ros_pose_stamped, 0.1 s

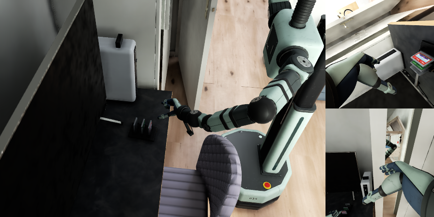R 403 -113 689, 45 66 -60, 88 -44 18, 81, tips 13 -10 103, 18 89 104, 3 90 105, -11 90 102. L 582 257 194, 89 -9 -44, 9 100 0, 55, tips 13 8 104, 12 -82 106, 5 -37 62, -8 -34 55. Camera 518 1191 1234, 4 -67 -74, -99 -10 3
right_pose: {position: {x: 0.4033, y: -0.1129, z: 0.6890}, orientation: {x: -0.739, y: -0.505, z: -0.414, w: 0.163}}
right_gripper: {position: 0.0806}
right_thumb: {thumb_x: 0.0125, thumb_y: -0.0103, thumb_z: 0.1033}
right_index: {index_x: 0.0178, index_y: 0.0890, index_z: 0.1043}
right_middle: {middle_x: 0.0033, middle_y: 0.0896, middle_z: 0.1053}
right_ring: {ring_x: -0.0106, ring_y: 0.0899, ring_z: 0.1022}
left_pose: {position: {x: 0.5824, y: 0.2574, z: 0.1938}, orientation: {x: 0.039, y: 0.848, z: -0.026, w: 0.527}}
left_gripper: {position: 0.0545}
left_thumb: {thumb_x: 0.0128, thumb_y: 0.0078, thumb_z: 0.1040}
left_index: {index_x: 0.0123, index_y: -0.0821, index_z: 0.1059}
left_middle: {middle_x: 0.0052, middle_y: -0.0367, middle_z: 0.0620}
left_ring: {ring_x: -0.0082, ring_y: -0.0339, ring_z: 0.0554}

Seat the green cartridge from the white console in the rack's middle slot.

right_pose: {position: {x: 0.4044, y: -0.1130, z: 0.6886}, orientation: {x: -0.739, y: -0.505, z: -0.415, w: 0.163}}
left_pose: {position: {x: 0.5773, y: 0.2574, z: 0.1979}, orientation: {x: 0.040, y: 0.849, z: -0.028, w: 0.526}}
left_thumb: {thumb_x: 0.0128, thumb_y: 0.0073, thumb_z: 0.1037}
left_index: {index_x: 0.0123, index_y: -0.0855, index_z: 0.1044}
left_middle: {middle_x: 0.0052, middle_y: -0.0367, middle_z: 0.0621}
left_ring: {ring_x: -0.0082, ring_y: -0.0339, ring_z: 0.0548}
